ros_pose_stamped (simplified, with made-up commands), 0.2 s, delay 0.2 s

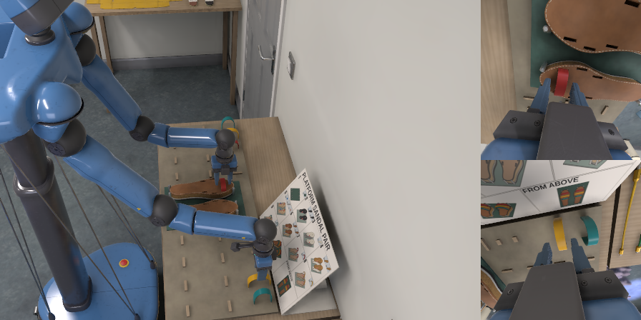R 627 -377 98, 0 0 -100, 1 -100 0, 40. L 552 58 87, -3 0 -100, -100 -2 3, 40. Base. Camera 378 -1263 1526, 13 70 -70, 99 -14 4
right_pose: {position: {x: 0.6267, y: -0.3775, z: 0.0978}, orientation: {x: -1.000, y: -0.003, z: -0.002, w: 0.000}}
right_gripper: {position: 0.0398}
left_pose: {position: {x: 0.5523, y: 0.0576, z: 0.0873}, orientation: {x: 0.713, y: -0.701, z: -0.011, w: 0.009}}
left_gripper: {position: 0.0403}
base: {forward: 0.0000, left: 0.0000, turn_left: 0.000}

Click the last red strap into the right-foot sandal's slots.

right_pose: {position: {x: 0.6267, y: -0.3774, z: 0.0976}, orientation: {x: -1.000, y: -0.003, z: -0.002, w: 0.000}}
left_pose: {position: {x: 0.5610, y: 0.0864, z: 0.1267}, orientation: {x: 0.770, y: -0.638, z: -0.009, w: 0.009}}
